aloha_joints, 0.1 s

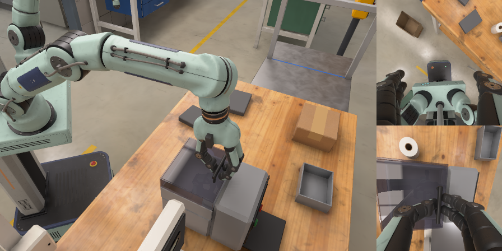R joints 26 38 -18 40 -34 95 -23, 611 -713 227, 13 -12 -98, 70 -69 18, 2, tips 0 -12 177, 15 13 178, -15 13 178. L joints -45 26 1 63 -64 134 85, 450 -22 466, 0 0 -100, 0 -100 0, 152, tips 0 92 177, 15 -91 178, -15 -91 178. Torso joints 510. Camera 375 -1102 805, 25 68 -69, 95 -31 3
[-0.792, 0.451, 0.023, 1.096, -1.125, 2.340, 1.479, 1.00, 0.000, 0.092, 0.177, 0.015, -0.091, 0.178, -0.015, -0.091, 0.178, 0.457, 0.672, -0.313, 0.706, -0.591, 1.658, -0.408, 0.01, 0.000, -0.012, 0.177, 0.015, 0.013, 0.178, -0.015, 0.013, 0.178, 0.510]

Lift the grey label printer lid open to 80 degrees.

[-0.792, 0.452, 0.023, 1.096, -1.125, 2.340, 1.479, 1.00, 0.000, 0.092, 0.177, 0.015, -0.091, 0.178, -0.015, -0.091, 0.178, 0.456, 0.670, -0.313, 0.708, -0.592, 1.657, -0.408, 0.00, 0.000, -0.009, 0.177, 0.015, 0.009, 0.178, -0.015, 0.009, 0.178, 0.510]
